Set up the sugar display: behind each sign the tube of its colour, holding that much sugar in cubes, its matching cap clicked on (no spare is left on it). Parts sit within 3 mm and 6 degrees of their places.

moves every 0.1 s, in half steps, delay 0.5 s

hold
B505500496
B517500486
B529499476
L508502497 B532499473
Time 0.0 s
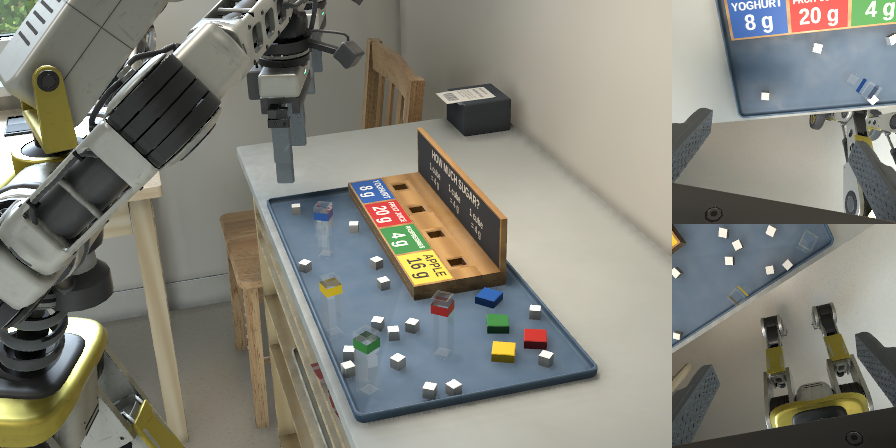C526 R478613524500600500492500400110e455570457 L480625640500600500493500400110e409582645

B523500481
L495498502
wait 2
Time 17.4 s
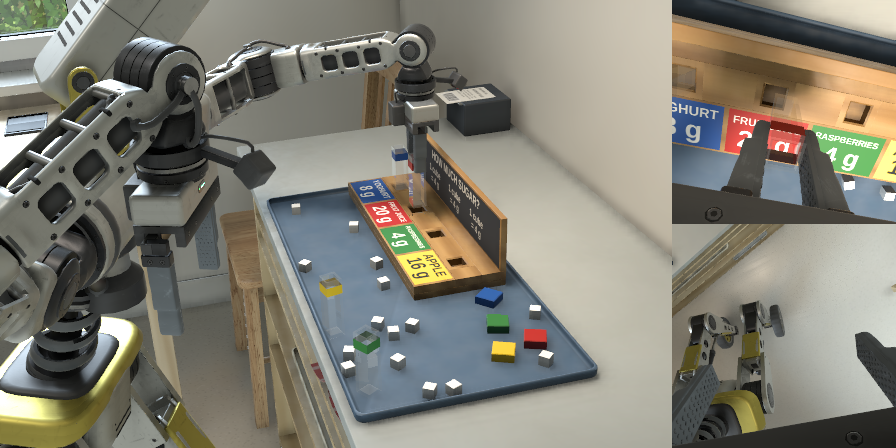C526 R458613443500600500485500401110e412592399 L523663632500600499524499403024e454622647

hold
L500508500
L500516500
L500520500
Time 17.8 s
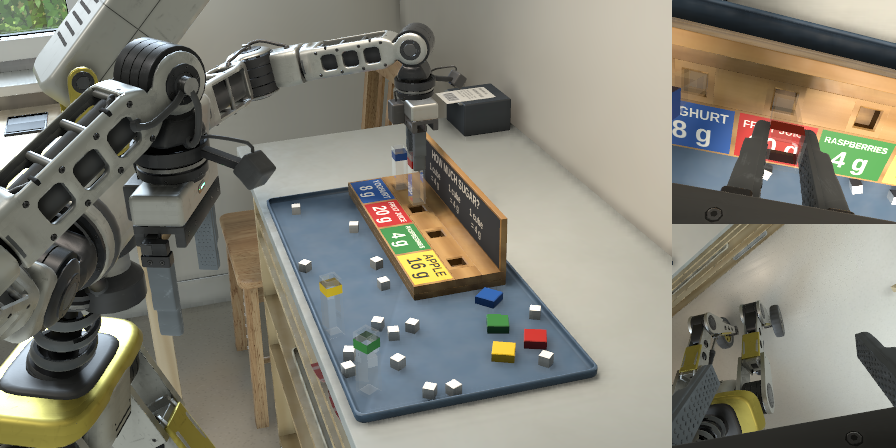C526 R458613443500600500485500401110e412592399 L523663634500600500524500403024e453622647

L500520500
L500522500
L500522500
L500514500
hold
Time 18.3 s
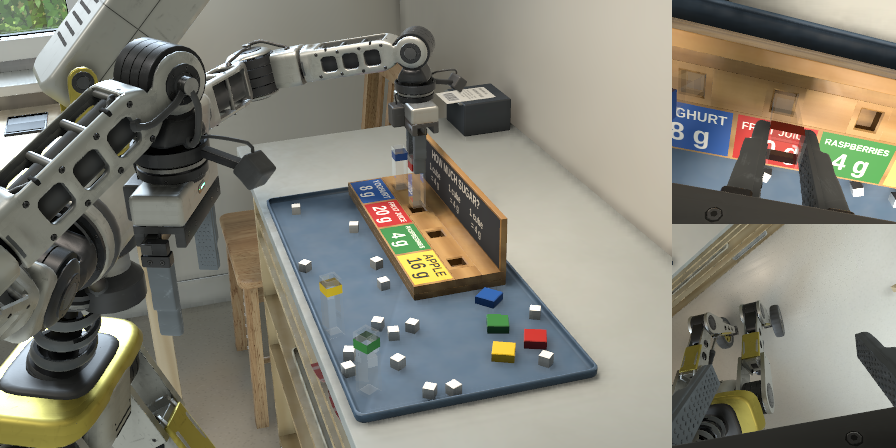C526 R458613443500600500485500401110e412592399 L523665634500600500524500403024e453622647

hold
L500502500500500500515
hold
hold
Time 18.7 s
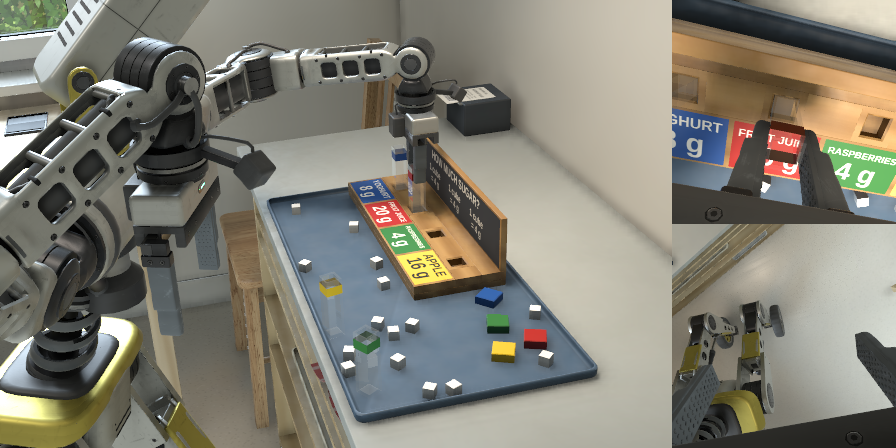C526 R458613443500600500485500401110e412592399 L523670634500600500524500403024e453622647

hold
hold
hold
hold
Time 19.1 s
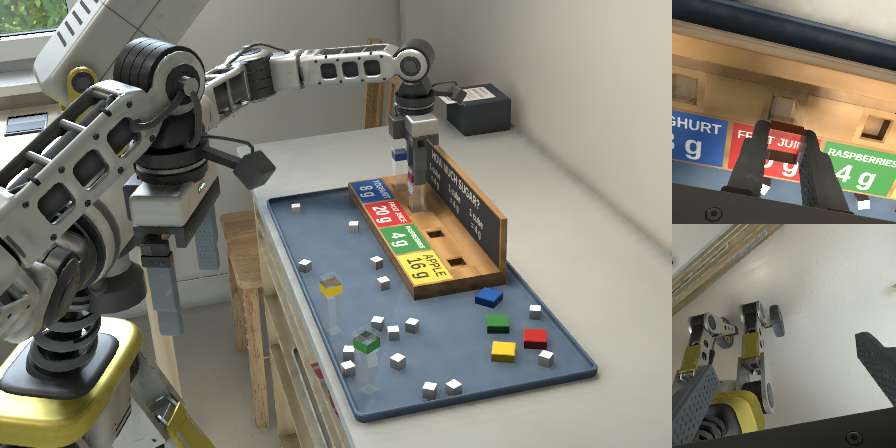C526 R458613443500600500485500401110e412592399 L523670634500600500524500403026e453622647

L498480499
L492460499
L470456494
L448464484500498500500
L437478464499496502500
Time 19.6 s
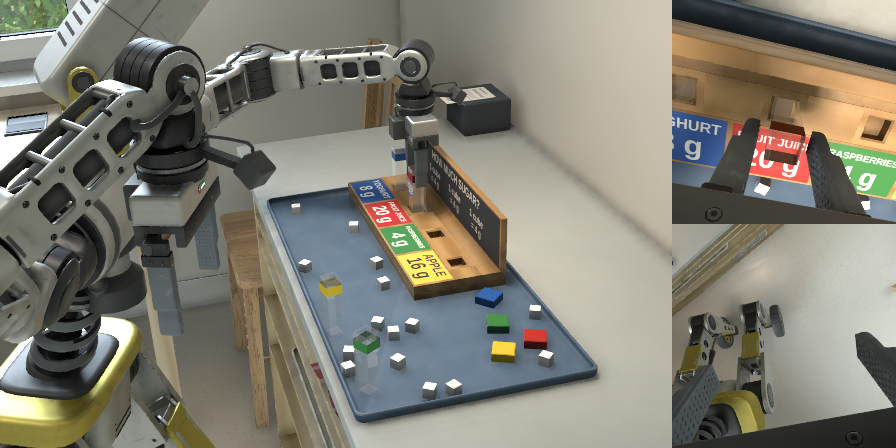C526 R458613443500600500485500401110e412592399 L523670634500600500524500403039e453623648

L440492442499494502500
L455500418500490500500
L469502398500488500500
L480502387499486502500
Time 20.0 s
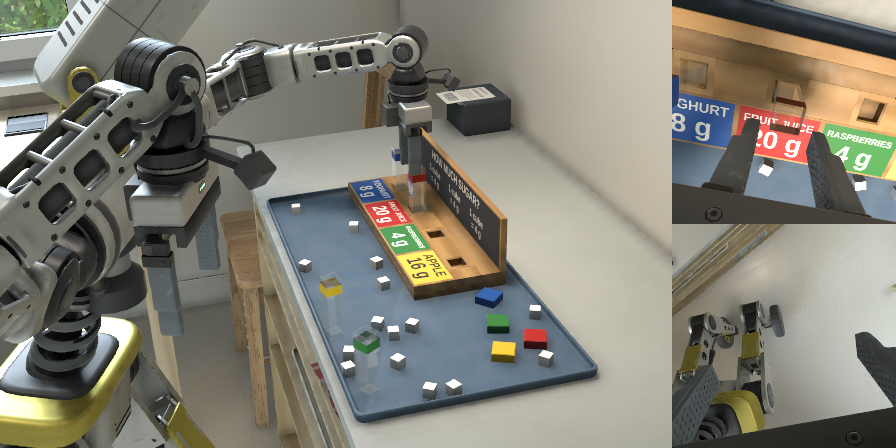C526 R458613443500600500485500401110e412592399 L519663633501600500524500403039e451621648

L488500386497482501500e555504482
L492500386498482499500e567502476
L494500387500482500500e574506469
L494500387499482502500e580506460
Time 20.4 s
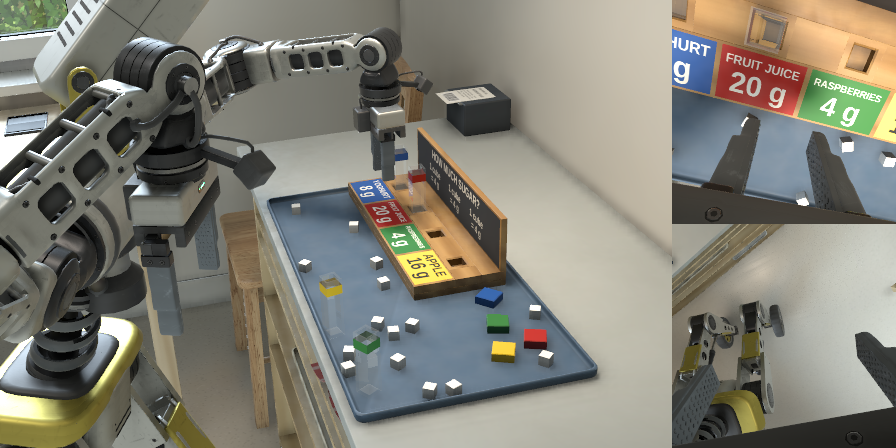C526 R458613443500600500485500401110e412592399 L508661621501600501529500404039e444620650

L491500388499482502500
L491500388500482500500
L492500386498482499500
L494500387498482499500
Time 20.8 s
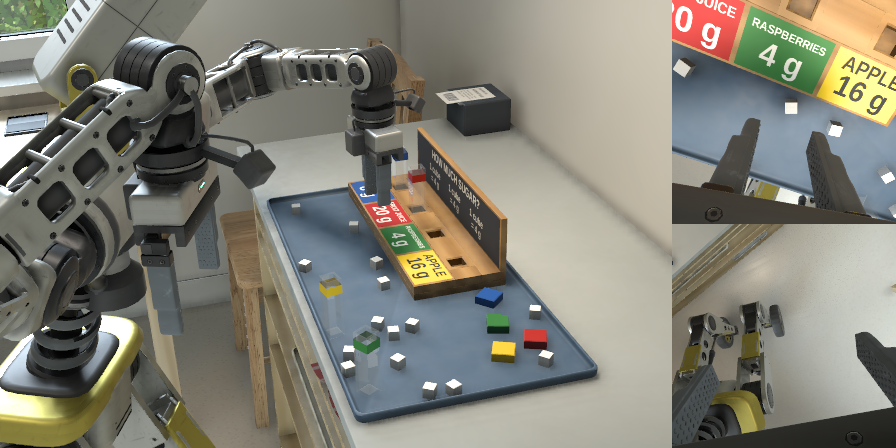C526 R458613443500600500485500401110e412592399 L505661594501600500541500409039e455621647

L493500388498482499500
L491500388500482500500e566494411
L492500386500482500500e560476406
L492500386498484499500e548474403
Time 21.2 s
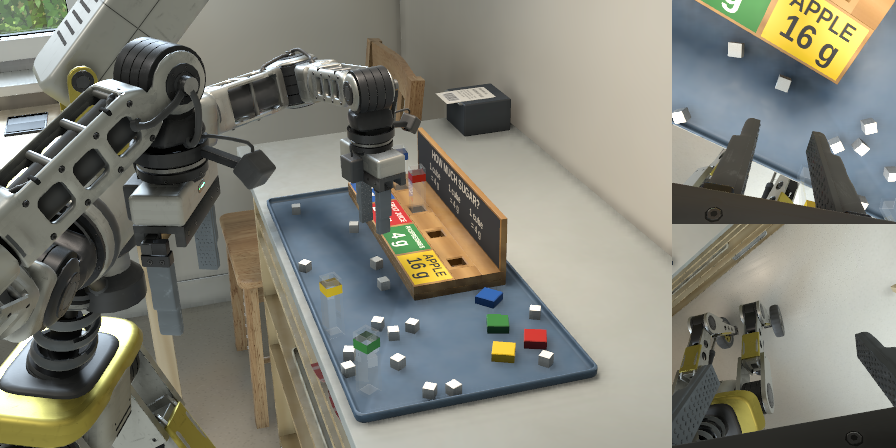C526 R458613443500600500485500401110e412592399 L503661569500600501553501415039e473622635

L492498386498486499500e540484395
L493502388500490500500e532494394
L493502393500494500500e522496396
L493502408e513498414
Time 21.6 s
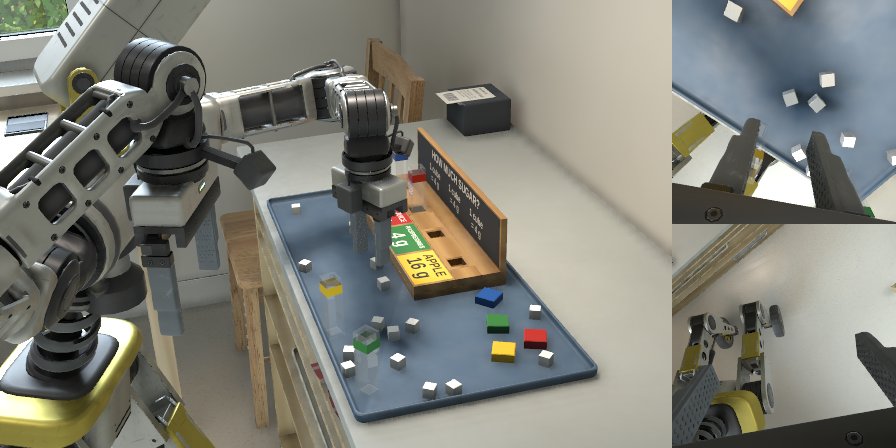C526 R458613443500600500485500401110e412592399 L501662545500600501564501423039e489622617

L495504430e505496437
L498510460498500499500e501500466
L499514482e501510487
Le500504500
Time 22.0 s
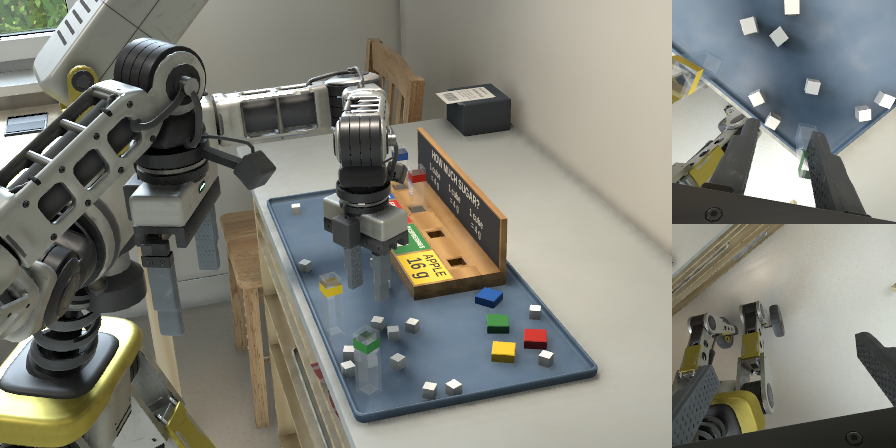C526 R458613443500600500485500401110e412592399 L500661521500600501570501429039e498618594

L500504500
hold
hold
L500518500
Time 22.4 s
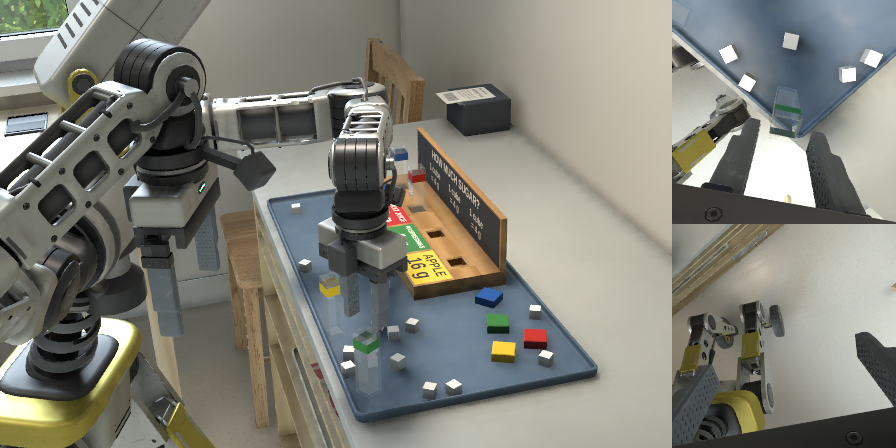C526 R458613443500600500485500401110e412593399 L499663508500600501571500430039e500618579

L500538500
L500544500
L500538500
L499524502
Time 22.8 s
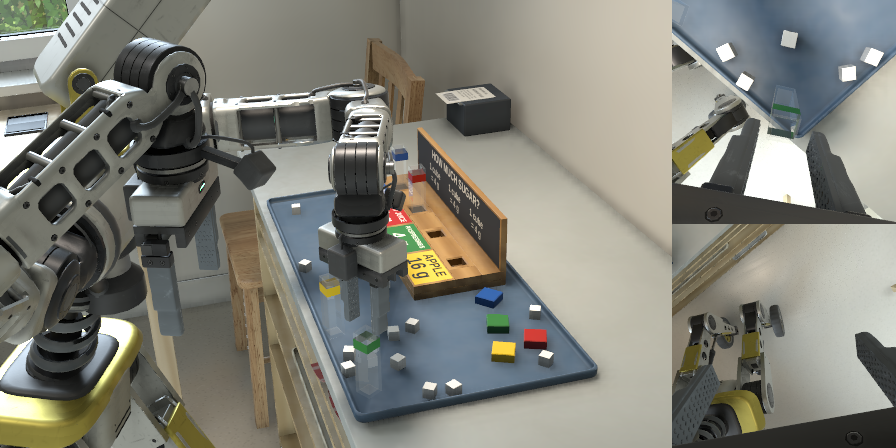C526 R458613443500600500485500401110e412592399 L499664508500600500571500430039e500618579

hold
hold
L500500500500498500480
hold
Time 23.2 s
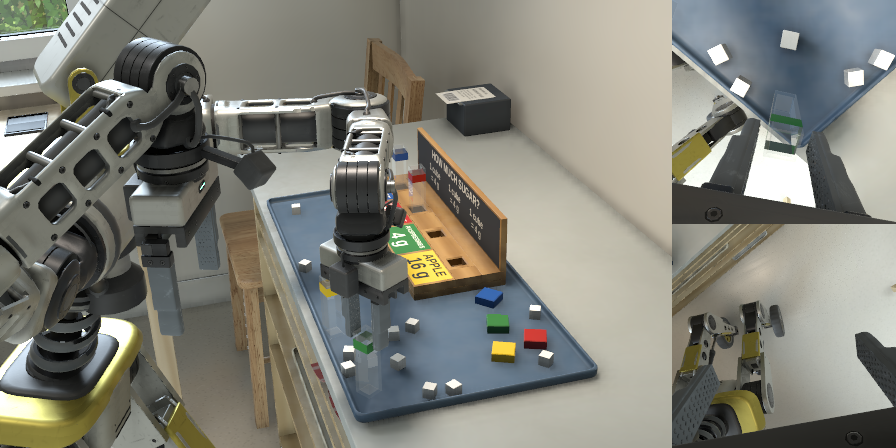C526 R458613443500600500485500401110e412592399 L499671507500600500571500430039e500622579

hold
hold
hold
L501500498500500500494
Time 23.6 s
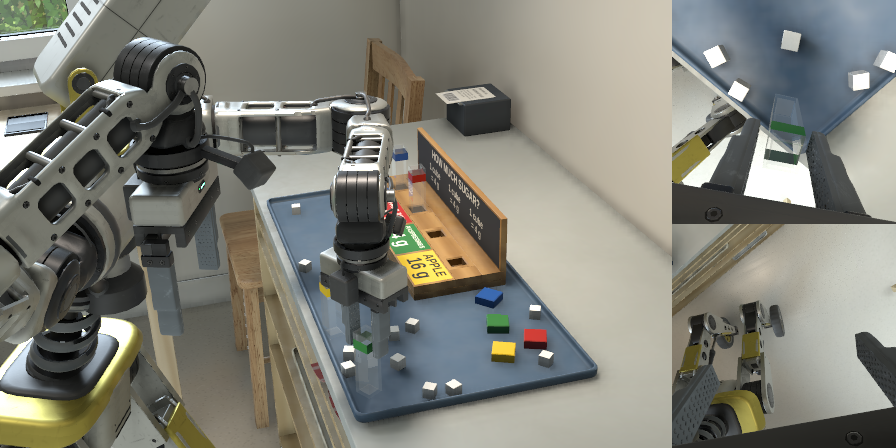C526 R458613443500600500485500401110e412592399 L499673508500600500571500430039e500623580

hold
L500500500
hold
L500498500
L502486505
L505472513
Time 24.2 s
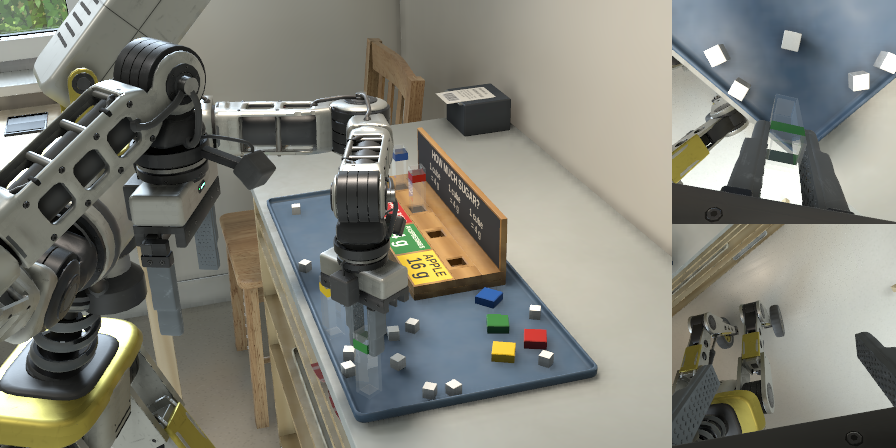C526 R458613443500600500485500401110e412592399 L499673508500600500572500430024e500623579

L512470538
L520474565500502500500
L526480587500506500500
L528486597500510500500
L531490602500514500500
L531492602502518501500
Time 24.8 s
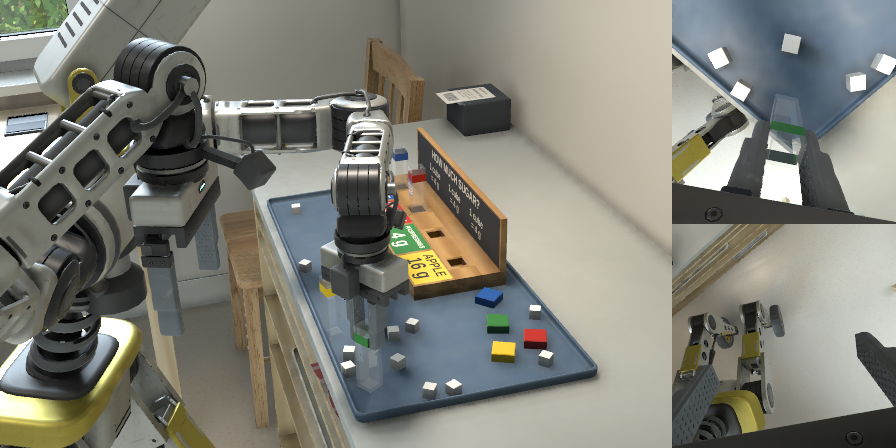C526 R458613443500600500485500401110e412592399 L499670509500600500572500430024e500622581

L531494602502520501500e464494585
L531494602500522500500e459492582
L531492602500522500500
L532492603502522501500
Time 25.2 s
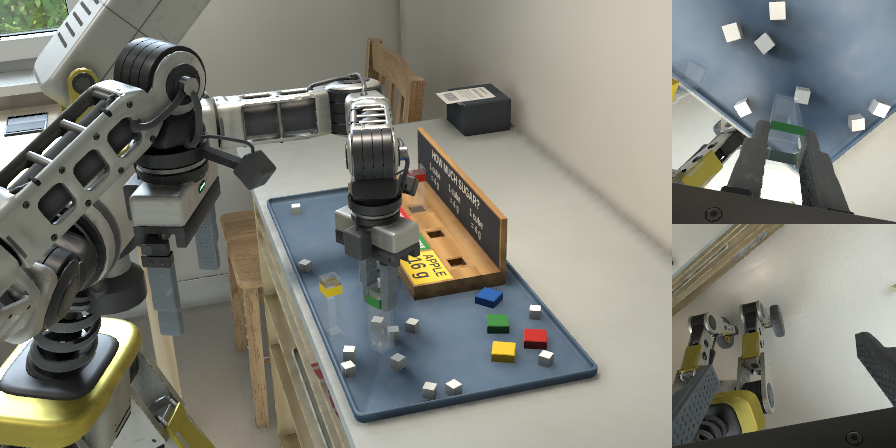C526 R458613443500600500485500401110e412592399 L505666526501600500569499427024e497621597

L532494603502520501500
L531494602500520500500
L531494602500522500500
L531494602500522500500
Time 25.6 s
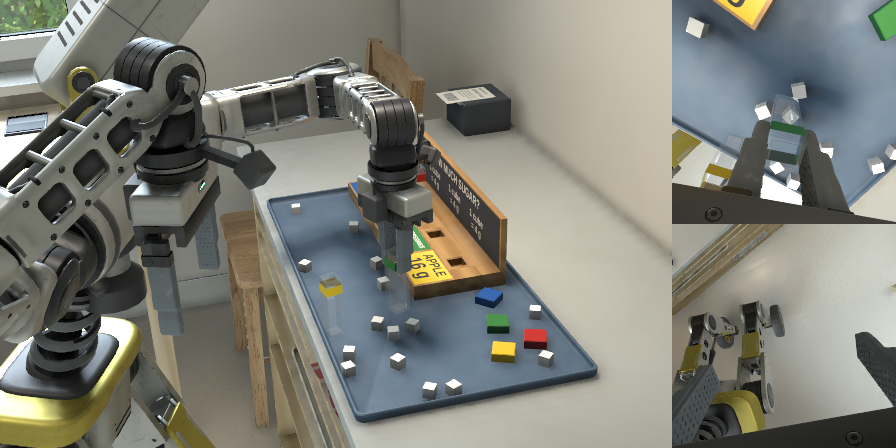C526 R458613443500600500485500401110e412592399 L511664548501600499557499418024e489620616

L533494601500522500500
L531496600501520498500e466494529
L530502598503516499500e470494524
L527508590503510499500e475498518
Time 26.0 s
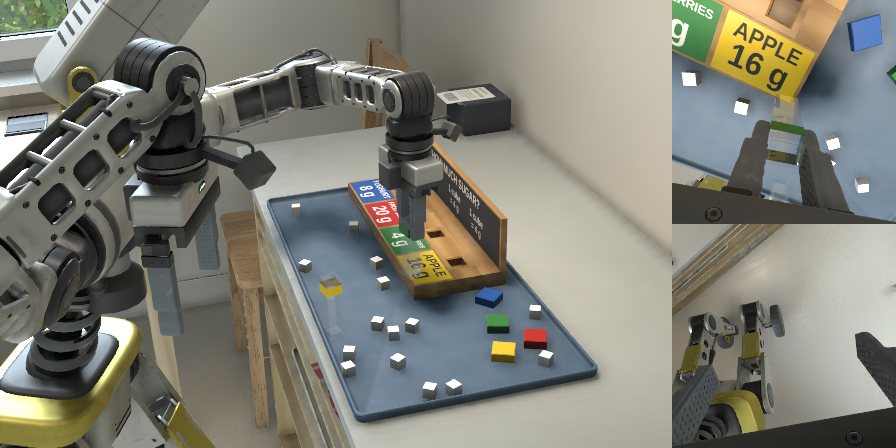C526 R458613443500600500485500401110e412592399 L518663570500600499544499410024e479620630

L521510568500506500500e485502511
L514508545e491500507
L508504523
hold
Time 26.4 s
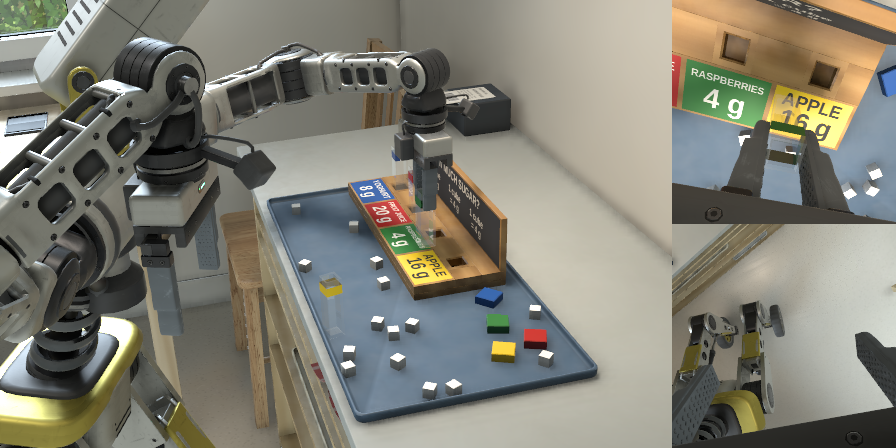C526 R458613443500600500485500401110e412592399 L525662592500600499529499404024e470620638

hold
hold
L500506500
L500514500
